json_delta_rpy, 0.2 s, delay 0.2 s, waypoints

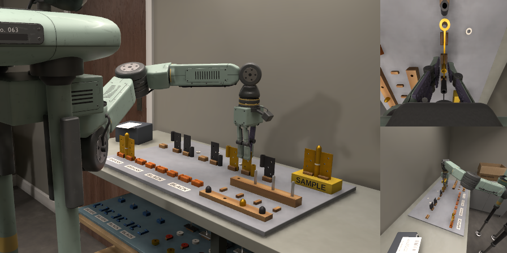R 743 -131 86, 0 0 -100, 99 -10 0, 18. Base. Camera -294 -798 425, 74 64 -21, 66 -75 2

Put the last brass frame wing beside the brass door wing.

{"arm": {"position": {"x": 1.5, "y": 0.0, "z": 0.1}, "rotation": {"roll": 0.2, "pitch": 0.1, "yaw": -0.1}, "grip": 0.00}, "base": {"forward": 0.5, "left": 0.4, "turn_left": 0.0}}
